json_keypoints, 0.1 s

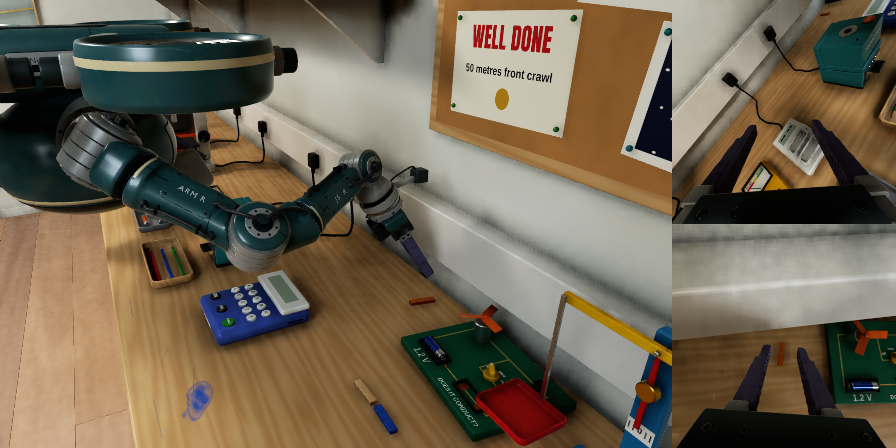R 514 -275 89, 52 -11 -85, -21 -98 0, 38. L 223 323 144, 73 -41 -55, -66 -63 -40, 80. Camera 18 -933 537, 40 82 -41, 90 -44 0
{"right": {"points": [451.8, -261.8, 190.7, 520.4, -246.5, 89.2, 508.3, -303.4, 89.1]}, "left": {"points": [136.1, 371.6, 210.3, 190.5, 291.2, 123.8, 256.5, 354.5, 164.3]}}

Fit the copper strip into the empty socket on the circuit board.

{"right": {"points": [451.7, -261.8, 174.8, 520.3, -246.5, 73.3, 508.2, -303.4, 73.2]}, "left": {"points": [136.0, 371.5, 195.6, 190.4, 291.2, 109.1, 256.4, 354.5, 149.6]}}
